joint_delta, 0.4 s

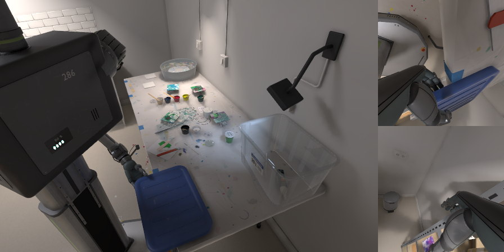R joints 43 93 134 -87 94 -124, 447 -409 684, 0 0 -100, 100 0 0, 114, tips 18 -13 147, 25 124 148, 5 125 149, -15 125 145, -33 123 122. L joints -50 5 73 137 -51 27, 75 261 15, 91 -37 21, -19 8 98, 58, tips 18 -17 148, 25 -93 149, 5 -94 149, -15 -94 145, -33 -96 130. Torso joints 924. Camera 624 -282 903, -36 71 -60, 91 41 -7

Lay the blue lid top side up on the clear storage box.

Rl500500500 L500499502497503503492t500495500i500505500m500505500r500505500l500506500
